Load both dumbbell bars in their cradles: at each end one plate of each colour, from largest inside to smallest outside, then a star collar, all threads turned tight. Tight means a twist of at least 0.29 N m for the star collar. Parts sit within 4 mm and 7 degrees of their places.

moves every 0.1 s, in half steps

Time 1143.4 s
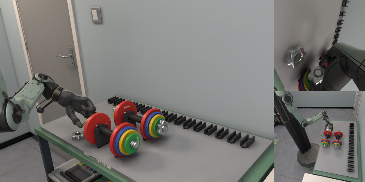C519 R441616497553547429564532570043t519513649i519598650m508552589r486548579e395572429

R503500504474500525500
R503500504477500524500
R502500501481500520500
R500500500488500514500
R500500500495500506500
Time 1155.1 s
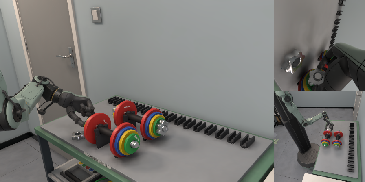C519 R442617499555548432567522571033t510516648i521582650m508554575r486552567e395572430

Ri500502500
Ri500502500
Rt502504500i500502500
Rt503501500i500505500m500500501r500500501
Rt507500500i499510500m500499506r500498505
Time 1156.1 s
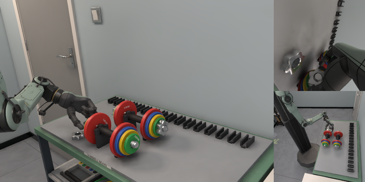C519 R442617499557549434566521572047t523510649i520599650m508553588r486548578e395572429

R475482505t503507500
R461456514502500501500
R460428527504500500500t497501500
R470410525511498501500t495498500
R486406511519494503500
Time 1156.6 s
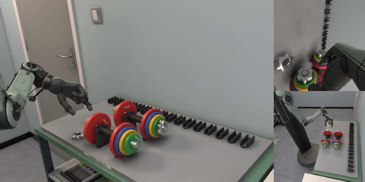C519 R433600504558554439564516575042t521514649i520599650m508552589r486548579e393571431

R496404498523494503500
R499398493527492505500t499499500
R495398493531492505500
R477422488532496507500
R465460485530500511500
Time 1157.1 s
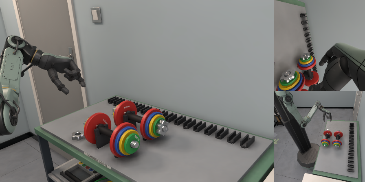C519 R431578503557571458559499581043t520513649i520599650m508552589r486548579e393573425

R473524487524508514500
R488580492518514518500
R497606496515516519500
R503608499515514519500
R503606499513514518500
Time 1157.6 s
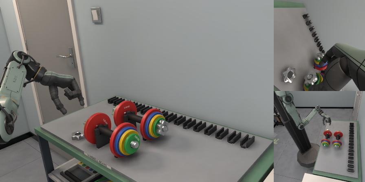C519 R427597502541585467568495573043t520513649i520599650m508552589r486548579e395574414

R504598497512512517500
R501576498512508513500
R501552498507506508500
R501526498
R500506500502500501500
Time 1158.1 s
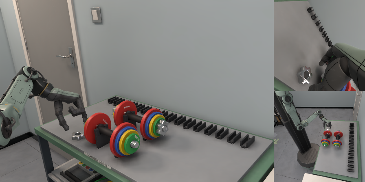C519 R427616502529591471574498567043t520513649i520599650m508552589r486548579e395574410

R500500500
hold
R500502500
R500516500
R499532502500498500500
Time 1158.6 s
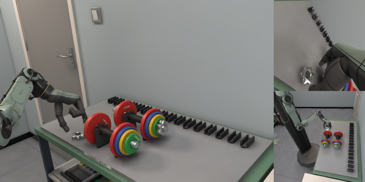C519 R426618502529591471574497567043t520513649i520599650m508552589r486548579e395574409

R499540502
R498542499
R498538499
R500530500
R500516500
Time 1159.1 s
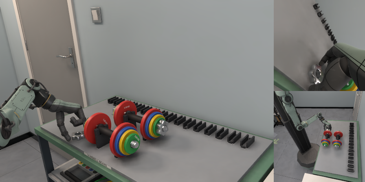C519 R426628502530591471573497568043t520513649i520599650m508552589r486548580e395574409

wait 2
Rt500502500i500498500
Rt500505500i500495500
Rt500509500i500492500
Rt500511500i500490500
Rt500511500i500489500
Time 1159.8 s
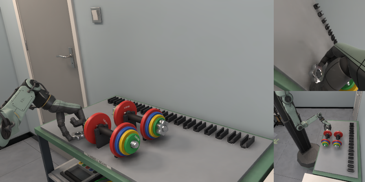C519 R426628502530591472573497568031t519521649i520591650m508552589r486548579e395574409

Rt500510500i500501500
Rt501505499i501493499
Rt502520495i503477495m500500497r500501497
Rt503533489i506461488m500500496r500500496
Rt504539487i507459486
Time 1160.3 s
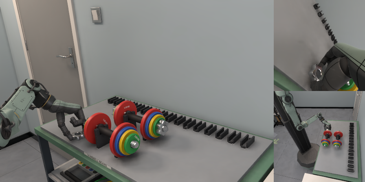C519 R426629502530591472573497568026t520525649i520588650m508552587r486549577e395574409

Rt504541486i507458485m500500496r500500497
Rm500500496r500500497
Rm500500496r500500497
Rm500500496r500501497
Rm500500496r500501497
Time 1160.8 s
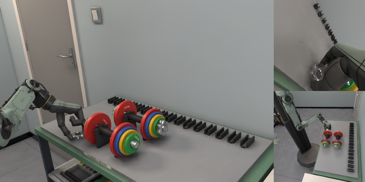C519 R426629502530591472573497568026t519525649i519588650m508552581r486549572e395574409

hold
Rm500501497r500501497
R500498500
R500486500
R500470500502498501500t505541486m500501499r500502498
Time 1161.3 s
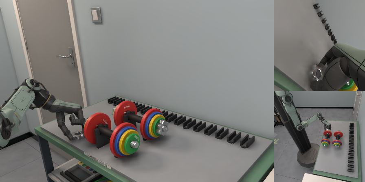C519 R426627502529591472573497568026t519525649i520588650m508553576r486550568e395574409

R501442498507498504500
R502416496512498508500
R502398496520496514500
R505392494527494518500
R518394487529494519500
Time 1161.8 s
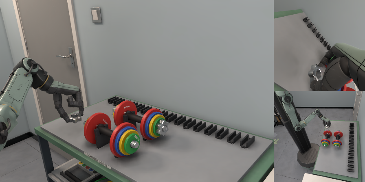C519 R426605502520597487571494570027t520525649i520588650m508554576r486552567e395574402

R531402478527494518500
R544428471520496514500
R556456465512498508500
R561472464509498504500
R563484460507500504500
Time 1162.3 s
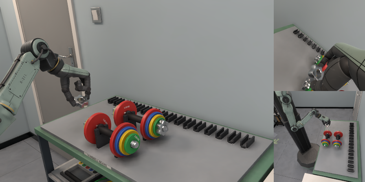C519 R437588495509600504569491572027t520525649i520588650m508554576r486552567e390573395

R565494459504500502500
R561500459504500502500
R555500463507498504500
R548500462511498505500
R546498463511498505500
